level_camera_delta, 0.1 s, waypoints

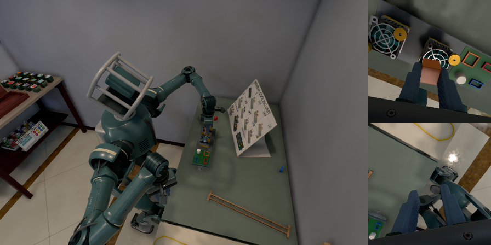R -101 737 360, -1 100 0, -89 -1 -45, 31. L 119 861 835, 0 100 0, -2 0 -100, 24. Base. Camera 1011, -2 69 72, 100 2 0

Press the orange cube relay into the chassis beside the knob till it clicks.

R500500500500499500500 L492519423500520500477
